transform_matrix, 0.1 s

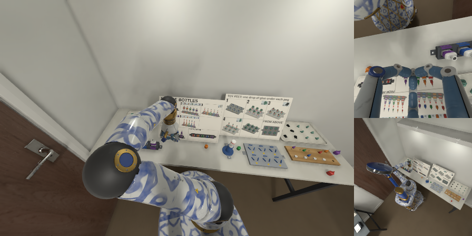R 400 91 931, -1 -2 -100, 84 54 -2, 8, tips 0 -12 132, 11 7 133, -10 6 133. Base. Camera 18 135 1508, 67 -14 -73, -20 -98 0
matrix: -0.539 0.842 -0.010 0.400 0.842 0.539 -0.017 0.091 -0.009 -0.018 -1.000 0.931; gripper: 0.008; thumb: 0.000 -0.012 0.132; index: 0.011 0.007 0.133; middle: -0.010 0.006 0.133
base: 0.000 0.000 0.000

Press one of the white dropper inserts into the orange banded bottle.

matrix: -0.540 0.841 -0.006 0.419 0.841 0.540 -0.006 0.143 -0.002 -0.008 -1.000 0.928; gripper: 0.000; thumb: 0.000 -0.006 0.128; index: 0.002 0.001 0.126; middle: -0.002 0.001 0.127
